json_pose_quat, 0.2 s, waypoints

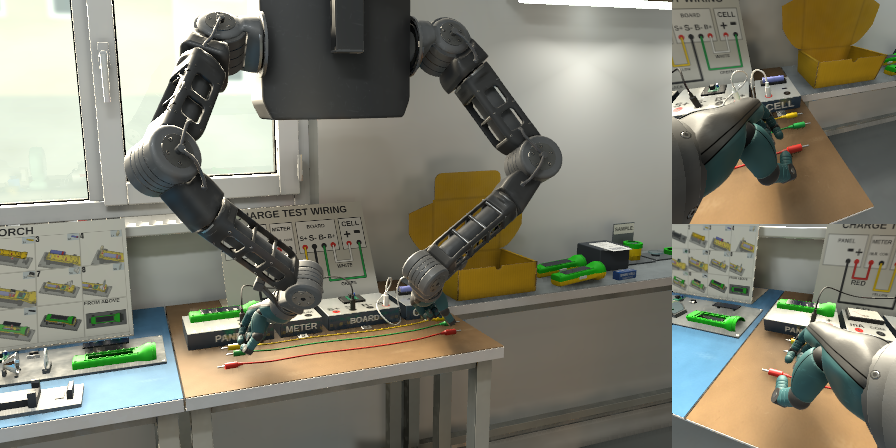R 114 -245 46, -1 -51 -86, -100 0 1, 13, tips 17 27 107, 17 67 108, 7 44 75, -10 40 66. L 100 236 42, -3 52 -85, 100 5 -1, 13, tips 17 -27 107, 17 -66 108, 6 -43 74, -10 -40 66. Base. Camera 1320 -422 543, -93 30 -19, 31 95 -2
{"right": {"position": [0.114, -0.245, 0.046], "rotation": [0.192, 0.683, -0.680, 0.185], "gripper": 0.013, "thumb": [0.017, 0.027, 0.107], "index": [0.017, 0.067, 0.108], "middle": [0.007, 0.044, 0.075], "ring": [-0.010, 0.040, 0.066]}, "left": {"position": [0.100, 0.236, 0.042], "rotation": [0.199, -0.665, -0.696, -0.182], "gripper": 0.013, "thumb": [0.017, -0.027, 0.107], "index": [0.017, -0.066, 0.108], "middle": [0.006, -0.043, 0.074], "ring": [-0.010, -0.040, 0.066]}, "base": [0.000, 0.000, 0.000]}

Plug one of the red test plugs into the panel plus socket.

{"right": {"position": [0.110, -0.247, 0.030], "rotation": [0.197, 0.680, -0.680, 0.190], "thumb": [0.017, 0.027, 0.106]}, "left": {"position": [0.097, 0.237, 0.028], "rotation": [0.199, -0.665, -0.696, -0.184]}}
